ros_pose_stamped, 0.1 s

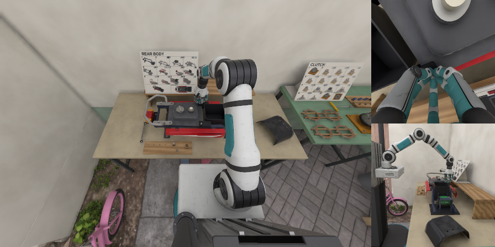R 678 78 193, 0 0 -100, 99 16 0, 7, tips 0 -12 146, 11 -3 147, 7 9 147, -6 10 146, -12 -3 147. Base. Head 0 57. Camera 14 188 906, 54 0 -84, 0 -100 0
pose: {position: {x: 0.6778, y: 0.0782, z: 0.1935}, orientation: {x: 0.648, y: 0.762, z: 0.000, w: 0.001}}
gripper: {position: 0.0070}
thumb: {thumb_x: 0.0000, thumb_y: -0.0116, thumb_z: 0.1463}
index: {index_x: 0.0105, index_y: -0.0025, index_z: 0.1466}
middle: {middle_x: 0.0066, middle_y: 0.0089, middle_z: 0.1467}
ring: {ring_x: -0.0060, ring_y: 0.0102, ring_z: 0.1464}
little: {little_x: -0.0123, little_y: -0.0031, little_z: 0.1470}
base: {forward: 0.0000, left: 0.0000, turn_left: 0.000}
head: {pan: 0.001, tilt: 0.996}

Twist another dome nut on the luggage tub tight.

pose: {position: {x: 0.6768, y: 0.0776, z: 0.1934}, orientation: {x: 0.803, y: 0.597, z: -0.001, w: 0.001}}
gripper: {position: 0.0000}
thumb: {thumb_x: 0.0000, thumb_y: -0.0019, thumb_z: 0.1406}
index: {index_x: -0.0040, index_y: 0.0016, index_z: 0.1375}
middle: {middle_x: -0.0035, middle_y: -0.0033, middle_z: 0.1375}
ring: {ring_x: 0.0009, ring_y: -0.0040, ring_z: 0.1372}
little: {little_x: 0.0059, little_y: 0.0012, little_z: 0.1357}
base: {forward: -0.0003, left: -0.0002, turn_left: 0.000}
